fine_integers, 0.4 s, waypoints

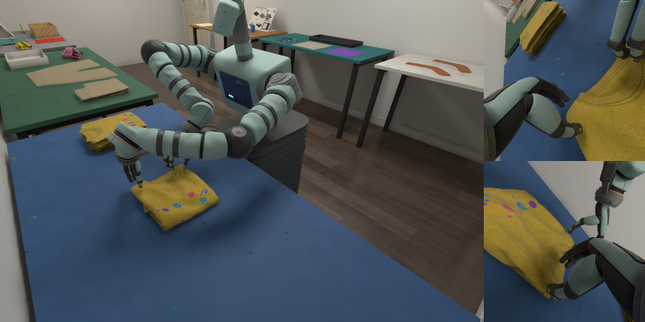R 478 109 50, 15 0 -99, 99 3 15, 40, tips 12 13 104, 18 66 105, 3 66 105. L 627 104 51, 1 15 -99, -3 99 15, 41, tips 12 -12 104, 18 -66 105, 4 -66 106. Base. Camera 785 815 582, -53 -63 -57, -77 64 0
47832,10852,5016,21036,21714,1583,4025,1212,1295,10431,1762,6568,10521,338,6592,10494,62671,10382,5101,-440,31237,2409,4125,1248,-1222,10435,1760,-6632,10532,356,-6582,10558,0,0,0

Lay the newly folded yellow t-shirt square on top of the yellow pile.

47866,11017,1840,21252,21742,1638,4339,1312,1095,10431,1762,6657,10522,338,6679,10494,62763,10285,2032,-457,31243,2396,4332,1219,-1180,10436,1760,-6732,10532,354,-6640,10558,7,1,-1
